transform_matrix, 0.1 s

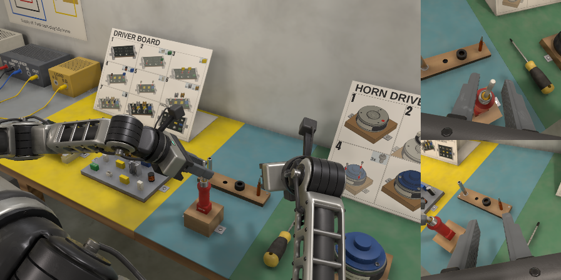R 532 -229 210, 60 57 -56, 69 -72 0, 30. L 495 -71 169, 66 -41 -63, -53 -85 0, 29. Base. Camera -53 -470 691, 69 48 -55, 57 -82 1
right matrix: 0.406 0.693 0.596 0.532 0.387 -0.721 0.574 -0.229 0.828 -0.002 -0.561 0.210; gripper: 0.030
left matrix: 0.531 -0.530 0.661 0.495 -0.335 -0.848 -0.411 -0.071 0.778 -0.003 -0.628 0.169; gripper: 0.029
base: 0.000 0.000 0.000

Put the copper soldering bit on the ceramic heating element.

right matrix: 0.452 0.647 0.614 0.548 0.378 -0.762 0.525 -0.215 0.808 -0.005 -0.589 0.196
left matrix: 0.531 -0.530 0.661 0.480 -0.334 -0.848 -0.411 -0.057 0.779 -0.003 -0.627 0.186
